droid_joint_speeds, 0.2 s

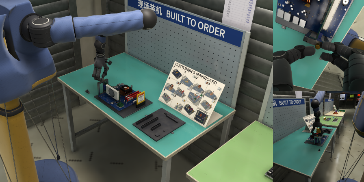R joints 95 36 -120 129 -65 -13 -15, 532 -149 128, -1 1 -100, -97 -24 0, 14, tips 0 -19 159, 15 18 160, -15 18 160. Torso joints 846. Base. Camera -777 -1670 1309, 62 56 -54, 67 -74 1

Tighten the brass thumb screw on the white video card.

[0.05, 0.00, -0.10, 0.02, 0.11, -0.02, -1.86, 0.90, 0.000, 0.000, 0.000, 0.000, 0.000, 0.000, 0.000, 0.000, 0.000, 0.010, 0.000, 0.000, 0.00]
